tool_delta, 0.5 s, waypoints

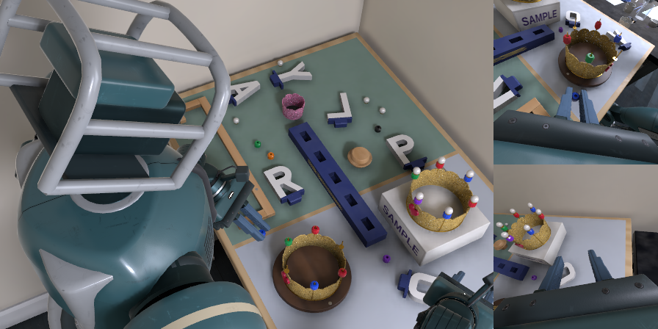R 392 1005 482, 51 59 62, 77 1 -64, 47. L 19 1093 652, 68 64 -35, -47 1 -89, 15. Base. Camera 1145, -1 80 60, 100 1 0

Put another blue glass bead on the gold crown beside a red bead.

R500500500 L597485501499500499485 B500500500
